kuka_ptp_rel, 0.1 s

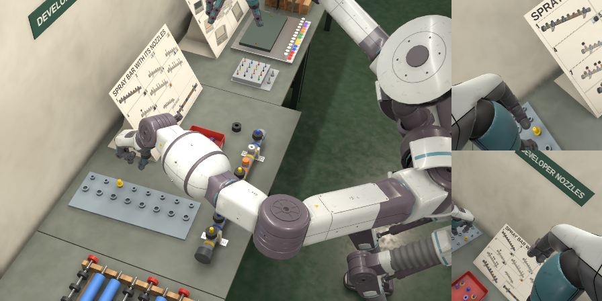R joints 147 47 -62 105 83 -108 54, 682 -195 501, 0 0 -100, 100 0 0, 119, tips 21 -14 152, 30 130 154, 6 130 155. L joints 138 34 -101 80 84 -53 28, 948 96 148, -1 -1 -100, -92 38 0, 9, tips 22 -37 153, 24 -79 155, 9 -54 93. Torso joints 268. Base. Camera 605 1161 1398, 4 -68 -73, -99 -10 4

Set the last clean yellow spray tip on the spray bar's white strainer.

L: PTP_REL {A1 -1.02, A2 -1.70, A3 -0.34, A4 -3.15, A5 -0.44, A6 0.47, A7 0.77}
L: GRIP(9.5)
